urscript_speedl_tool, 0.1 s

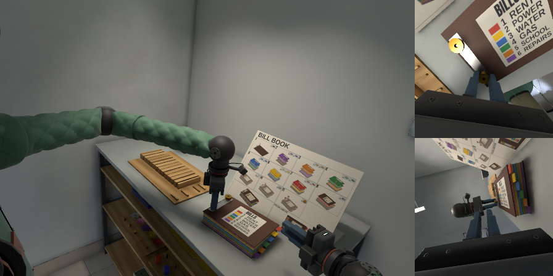R 271 468 576, -52 7 85, 5 100 -5, 14. L 79 534 753, 0 100 0, -5 0 -100, 22. Base. Camera 605, 4 36 93, 99 -10 0

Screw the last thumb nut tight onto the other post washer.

speedl(in_tool([0.000, 0.000, 0.000, 0.00, 0.00, 0.00]), a=5) # right
rq_move(222) # right
speedl(in_tool([0.006, 0.010, 0.001, 0.08, 0.02, 2.01]), a=5) # left
rq_move(254) # left
set_base([0.000, 0.000, 0.00])
